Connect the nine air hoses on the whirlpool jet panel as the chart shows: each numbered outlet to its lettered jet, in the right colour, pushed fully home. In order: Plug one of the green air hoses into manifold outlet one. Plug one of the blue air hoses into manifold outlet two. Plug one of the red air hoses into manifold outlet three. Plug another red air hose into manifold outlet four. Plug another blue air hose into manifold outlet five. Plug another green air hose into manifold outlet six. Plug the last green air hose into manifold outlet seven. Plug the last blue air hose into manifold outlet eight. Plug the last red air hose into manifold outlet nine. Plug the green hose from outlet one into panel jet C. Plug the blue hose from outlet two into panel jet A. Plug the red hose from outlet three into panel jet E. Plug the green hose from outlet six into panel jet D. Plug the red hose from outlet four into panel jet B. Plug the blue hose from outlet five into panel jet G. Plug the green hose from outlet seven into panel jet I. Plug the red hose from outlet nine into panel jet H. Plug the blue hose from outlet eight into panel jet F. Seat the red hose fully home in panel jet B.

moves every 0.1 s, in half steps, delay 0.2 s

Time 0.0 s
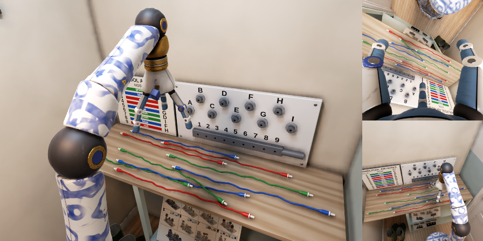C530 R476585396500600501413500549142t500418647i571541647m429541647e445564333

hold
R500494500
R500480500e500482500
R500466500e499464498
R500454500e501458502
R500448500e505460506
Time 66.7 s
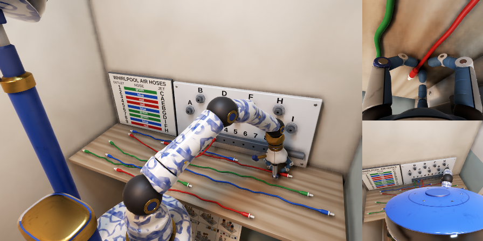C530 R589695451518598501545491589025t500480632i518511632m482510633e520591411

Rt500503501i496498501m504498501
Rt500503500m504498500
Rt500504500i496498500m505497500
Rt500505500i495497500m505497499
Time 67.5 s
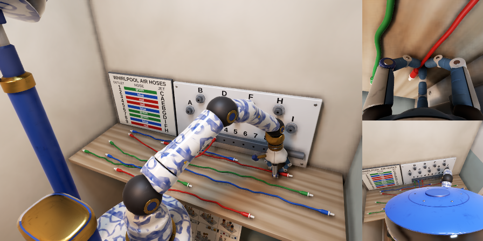C530 R589694451518598501545491589009t500487634i511507634m489506634e520591411

Rt500511492i485491488m516491487
Ri487491489
Rt500511493
hold
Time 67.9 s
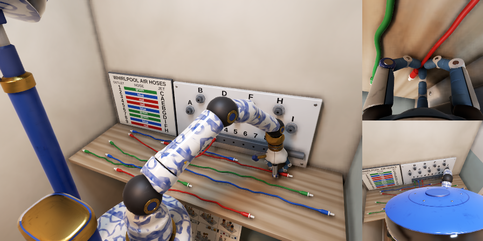C530 R589695451518598501545491589006t500488633i509506632m491505633e520591411

hold
R497486500i487491489
R491468501500496500500m516491487
R468448504498482501500t500510493i488492491m514492489
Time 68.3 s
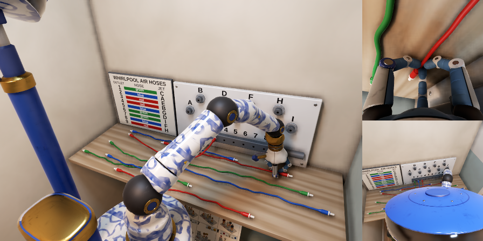C530 R589695451518598501545491589006t500488633i509506632m491505633e520591411

R442436505498466504500t500507496i493495495m509494493
R420440506498454504500t500506496m507495494
R407452508497446502500t500507496i492494494m507494494
R399460511497442502500t500509495i490493493m508493493
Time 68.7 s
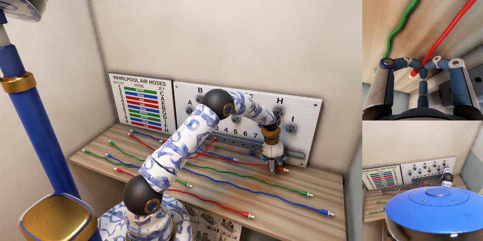C530 R584687452517598502536491593004t500488633i509506632m494506632e515582408

R395466512497440502500t500510494i489493492m509492492
R393472513498440501500t500511493i488492490m510492490
R393478519498442501500t500512492i486491489m512491489
R395482522498442501500
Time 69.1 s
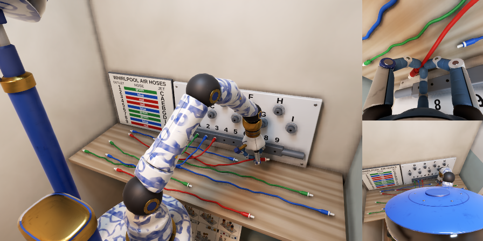C530 R564676454515599507496493600004t500488633i509506632m495505632e505567402

R396486527500442500500
R401496537499442498500
R414508552499440498500i487491489
R447522566500440497500
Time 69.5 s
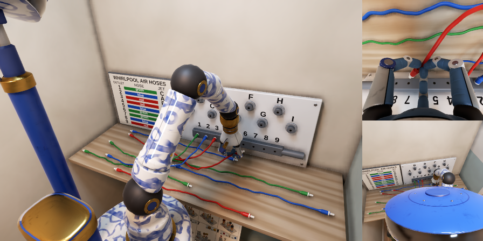C530 R537671459511598513448495585003t500488633i508506632m495506632e495559397

R482532570502444496500
R501530556502452496500
R508520534502462496500
R506508515503480498500
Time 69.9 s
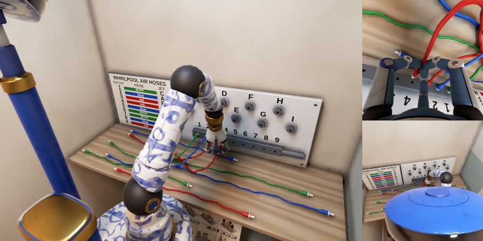C530 R525674471508598516419497558003t500488633i508506632m497506631e497563403

hold
Rt500509495i491494493m506493494
Rt500506497i494496496m503495497
Rt500506496
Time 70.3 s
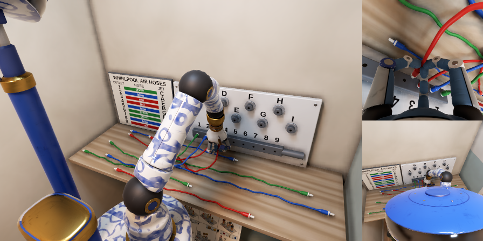C530 R526678478506598519407499538003t500488633i508506632m497506631e501567405

Rt500507496
Rm503494496
hold
hold
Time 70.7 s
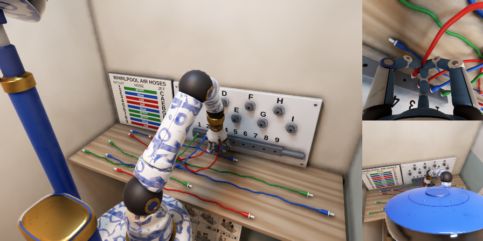C530 R526678478507598520408499538003t500488633i508506632m497506632e501567405

hold
R505498504502510499500
R511496509505518496500
R509498513506522495500
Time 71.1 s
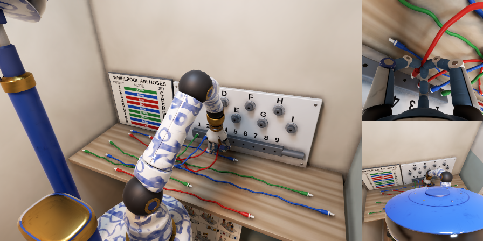C530 R526678478507598520408499538003t500488633i508506632m497506632e501567405

R505498514508520497500
R503498508503514498500
hold
R500500500500500500500
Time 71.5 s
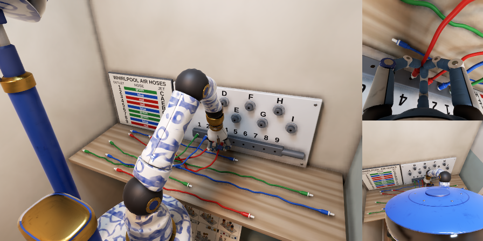C530 R528678480511597522413499550003t500488633i508506632m497506632e498566407

hold
hold
R502500506
R505500511502500499500
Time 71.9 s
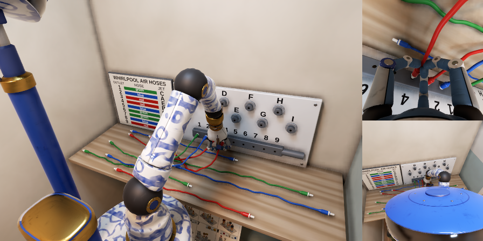C530 R528678481513597522415499553003t500488633i508506632m497506632e498566407

R507500512
R505500511
R504498509i493495495m504494496
Rt500509495i492494494m505493495
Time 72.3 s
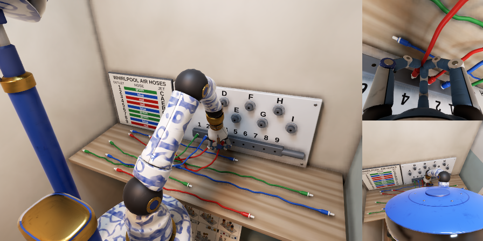C530 R529678482513596523415499553003t500488633i508506632m497506632e498567408

Rt500510494i490493492m507492493
Rt500511493i489493491m508492492
R503500508t500513490i485491487m511490488
R509500516t500519485i479487479m518486480
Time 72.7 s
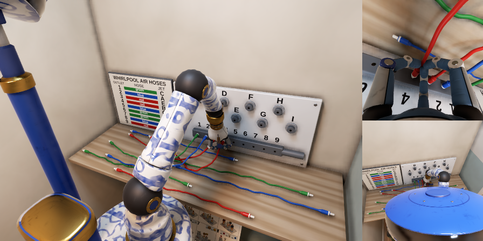C530 R529678483513596523416499553003t500488633i508506632m497506631e498567409

R515500524t500520483i477486476m519485477
R517498530
R519498536t500520484
R519500536
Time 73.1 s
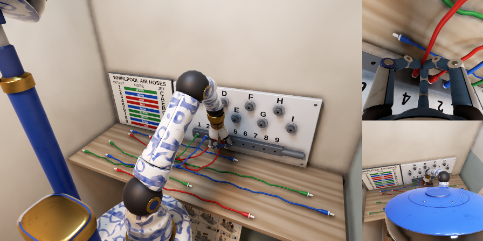C530 R530678485513597523416499554002t500488633i508505632m497506631e499569410

R520500537502498499500m519485478
R522502536
R518502531i477487479
R510502517m518485479
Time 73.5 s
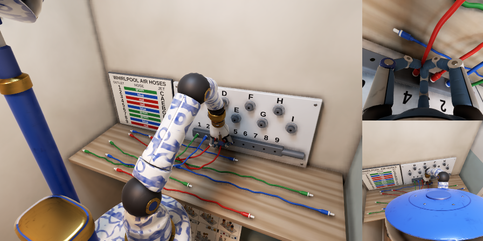C530 R531678487512597522415499553002t500489632i508505631m498506630e501571412

R502502503
R502500503
hold
Ri477487478
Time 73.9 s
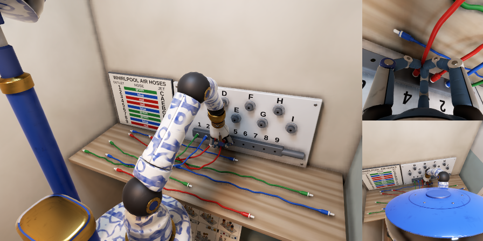C530 R531678486513596523415499553002t500489632i508505631m498506630e500570411

hold
Ri478487479m518486479
Rt500513490i484491486m512490487
Rt500501496i498499496m497498497
Rt500492500i509505501m486505502
Rt500490501i511506502m484506503
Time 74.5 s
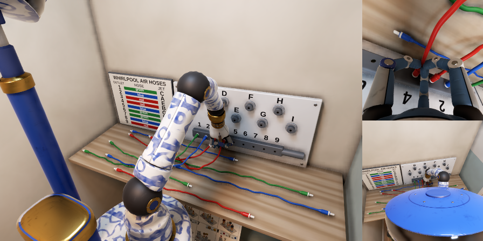C530 R531678486513597523415499553002t500489632i508505631m498506630e500569410

Rt500490502i509506503m483506505
Rt500496501i505503502m486504504
Ri501501500m486503504
Rt500501500i499500500m486502504
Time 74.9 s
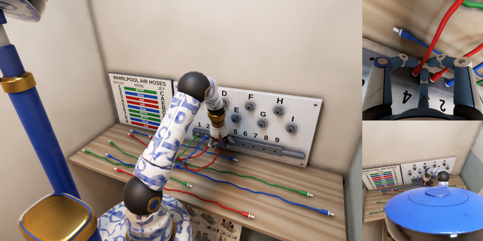C530 R531678487513596523415499553021t500479633i518510632m490510630e500570411

Rt500501500m486502505
Rm485502505
Rm484501505
Rm483501506
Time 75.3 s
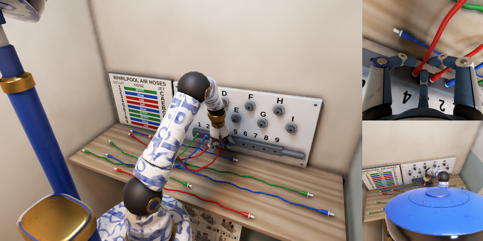C530 R531678486513596523415499552024t500479633i518511633m487511630e500569410

R505498506t500503500i498498500m491499505
R506490501t500503498i497498498m498498501
R509482496498500501500t500506497i492495495m504495497
R521476485495486504500t500508495i489494493m509492493
R531476478492472506500t500506497i492496495m508494495
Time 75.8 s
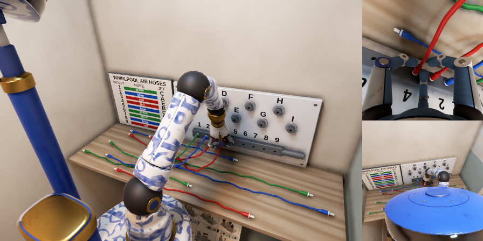C530 R531676486513596524415499552021t500481632i516509632m485511632e500569410

R538482477491462509500t500496503i505503504m496502504
R543488481491454509500t500494504
R544494483493452510500
R540500483495456511500
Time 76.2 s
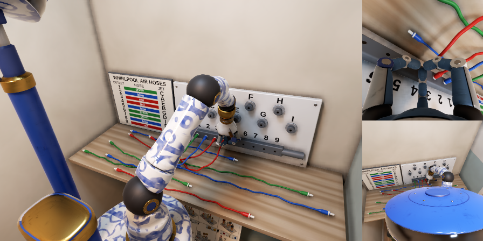C530 R538672482504598520405497531011t500485631i511507629m489506630e506570404

R529508489498468507500
R517512493498480504500
R506510498
R502504499
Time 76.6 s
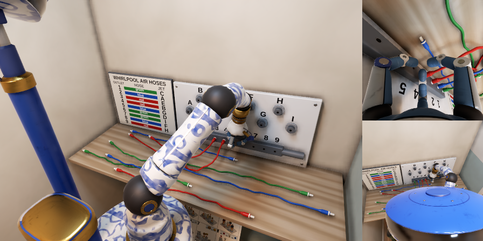C530 R546672478493598516400492503020t500482632i516509633m485509633e517578401

hold
hold
R505514496
R507530492
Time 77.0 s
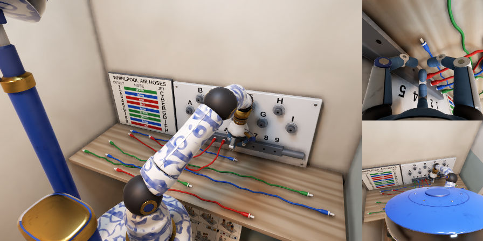C530 R546673478492598516400492501020t500481632i516509633m485509633e518579401

R509550491500498500500
R507566492
R505570496
R502560499
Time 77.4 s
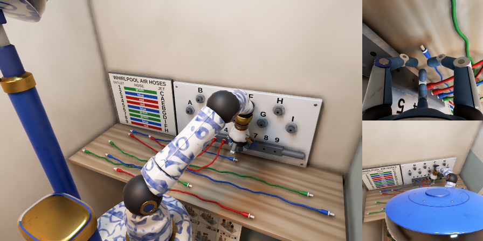C530 R548682477492598515400491500020t500481632i516509633m485509633e520582402

R500540500
R500524500
hold
R500502500
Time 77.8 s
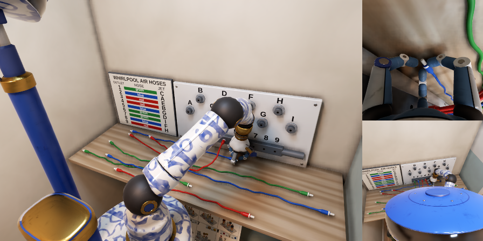C530 R548693476491598515400491500020t500481632i516509633m485509633e523589404

hold
Rt500503500i498499500m503498500
Rt500506500i496497500m505497500
hold
Rt500504500i500500499m500500499
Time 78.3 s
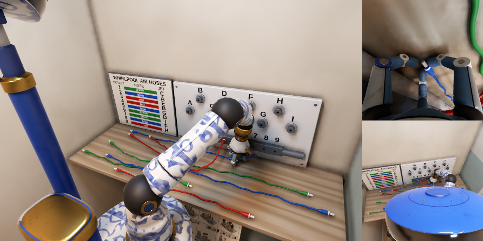C530 R548694477492598515400492500020t500482632i516509633m485509633e523589405

Rt500504500i501501499
R500500500t500504500
Rt500504500
Rt500504500
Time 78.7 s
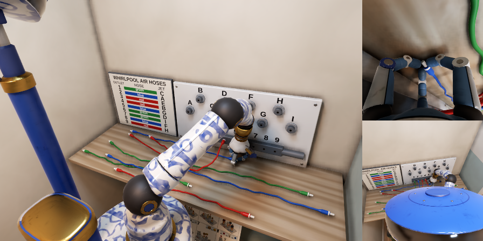C530 R548694476492598515400492500014t500488632i515508633m486507633e523589405

Rt500505500
Rt500501499i497499499m503499499
Rt500503496i492495495m508496495
Rt500506493i487492491m512493491
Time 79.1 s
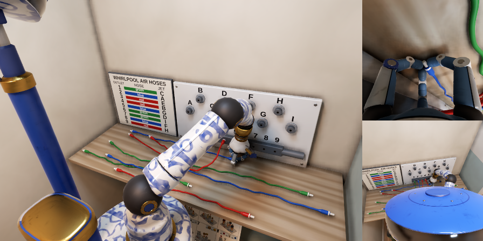C530 R548694476492598515400492500011t500493633i516509633m486508632e523589405

Rt500507494i487493491m511494492
Rt500507495m511496493
Rt500507496i488493492m509497495
hold
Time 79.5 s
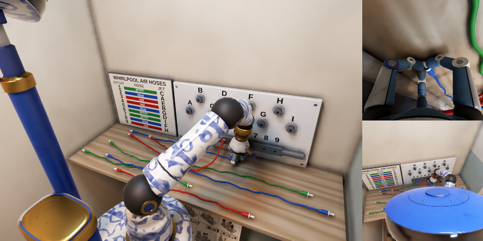C530 R548694477492598515400492500004t500495630i514508631m491503629e523589405

Rm509497494
R502498499
R507496492
R517492485
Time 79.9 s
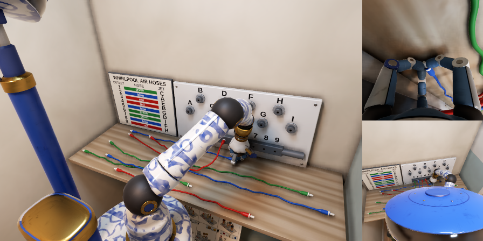C530 R548694476492598515400492500004t500495630i514508631m491503629e523589405

R528492474
R537494466
R540498463
R542500462
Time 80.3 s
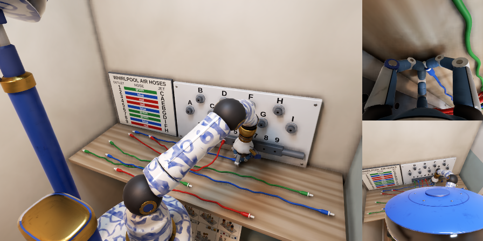C530 R553693472492598515400492500003t500496630i513508631m491503629e525589402

R543502461
R540502463
R530504473
R519506481
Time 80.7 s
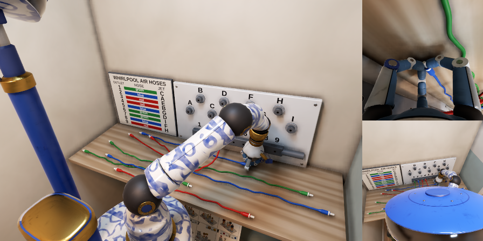C530 R562693464492598515400492500003t500496630i513508631m491503629e528590396

R510504490
hold
R500500500
hold
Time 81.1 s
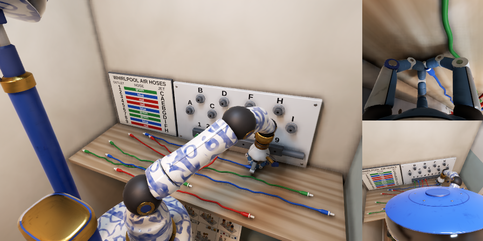C530 R566694460492598515400492500003t500496630i513508631m491503629e530591394

hold
Rt500501498i492495495m505499497
Rt500491501i499499499m497504501
Rt500484503i504502501m491507503
Rt500484503i505503501m491508503
Rt500490502m491507503
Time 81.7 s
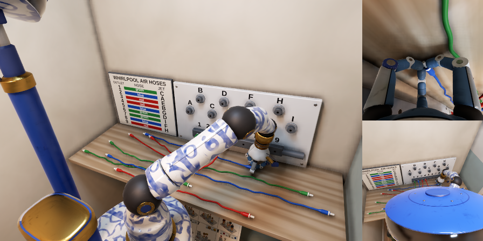C530 R566694460492598515400492500008t500491631i514508631m490504630e530591394

Rt500497500m496503501
Rm499501500
hold
Rt500501500m501499500
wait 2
R500486500500502500500
